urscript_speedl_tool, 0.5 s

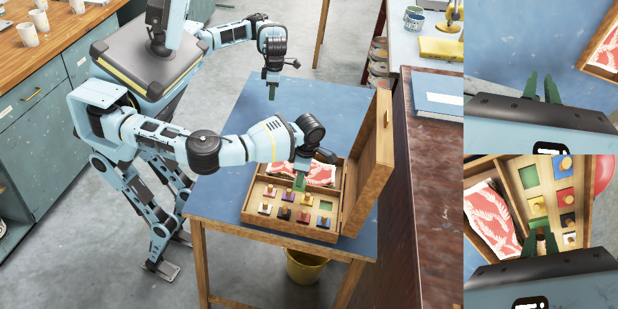R 222 874 839, 0 100 0, -31 0 -95, 16. L 158 819 1243, 1 100 0, -16 0 -99, 16. Base. Camera 996, 0 67 74, 100 0 0

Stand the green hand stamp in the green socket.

speedl(in_tool([0.013, -0.002, 0.000, -0.01, 0.00, -0.03]), a=5) # right
rq_move(231) # right
speedl(in_tool([0.000, 0.000, 0.000, 0.00, 0.00, 0.00]), a=5) # left
rq_move(217) # left
set_base([0.000, 0.000, 0.000])
